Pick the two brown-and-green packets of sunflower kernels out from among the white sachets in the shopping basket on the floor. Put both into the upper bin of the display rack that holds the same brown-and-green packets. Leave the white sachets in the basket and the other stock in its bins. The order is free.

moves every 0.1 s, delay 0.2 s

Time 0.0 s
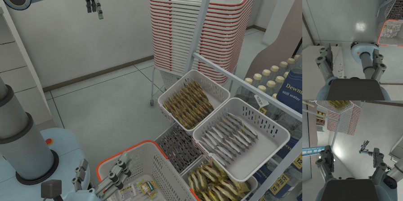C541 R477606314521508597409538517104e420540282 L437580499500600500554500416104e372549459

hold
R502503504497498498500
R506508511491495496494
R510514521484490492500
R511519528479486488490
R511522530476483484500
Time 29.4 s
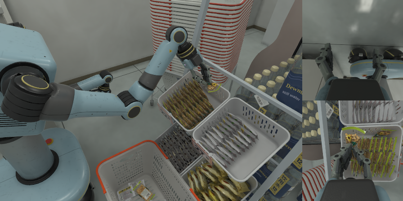C541 R560620414559580488426547452003e480632392 L419725488473595483554500416104e367671455

hold
hold
R508507504
R516516508499499500500
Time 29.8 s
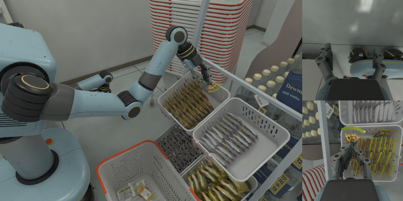C541 R560620414559580488426547452003e480632392 L419725488473595483554500416104e367671455

R521526510
R520529510499498500500
R516530509
R511529507
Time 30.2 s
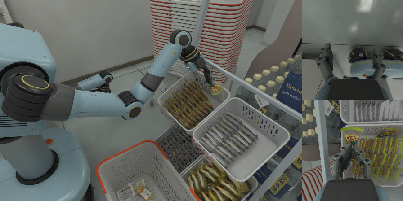C541 R566627417559580487426546451003e481632391 L419725488473595483554500416104e367671455

R507525505
R506521504500500499514
R504512502
hold
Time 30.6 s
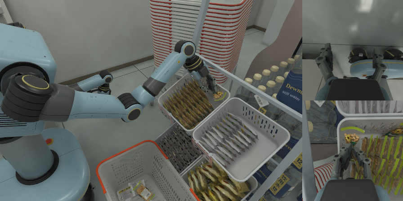C541 R571638419559580487427546450003e480634390 L419725488473595483554500416104e367671455

hold
hold
R499500500
hold
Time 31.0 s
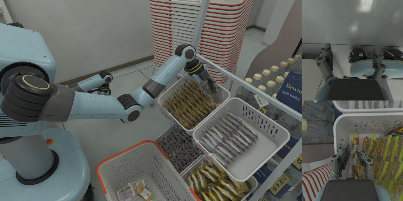C541 R572640420559579487427546450020e480634389 L419725488473595483554500416104e367671455

hold
hold
hold
hold
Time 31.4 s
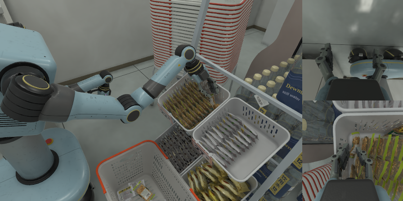C541 R571640420559580487427546450020e480634389 L419725488473595483554500416104e367671455

R500498500
hold
hold
hold
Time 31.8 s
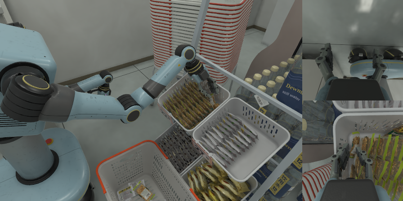C541 R572640420559579487427546450020e480634390 L419725488473595483554500416104e367671455

hold
hold
hold
hold
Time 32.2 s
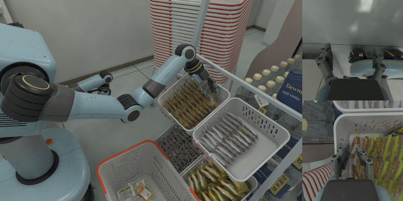C541 R572640420559580487427546450020e480634390 L419725488473595483554500416104e367671455

hold
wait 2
R494488497500500500503
R488476493500500500513
R481465490
